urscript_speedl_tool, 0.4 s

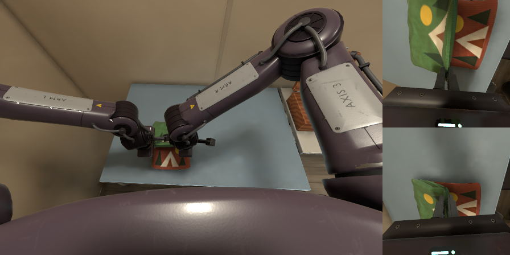R -20 598 264, 0 95 30, 0 30 -95, 7. L -163 598 264, 0 95 30, 0 30 -95, 6. Base. Camera 1517, 0 86 50, 100 0 0

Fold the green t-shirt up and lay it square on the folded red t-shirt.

speedl(in_tool([-0.002, 0.049, 0.019, 0.08, 0.00, 0.00]), a=5) # right
rq_move(245) # right
speedl(in_tool([0.001, 0.049, 0.018, 0.09, 0.00, 0.00]), a=5) # left
rq_move(245) # left
set_base([0.000, 0.000, 0.000])
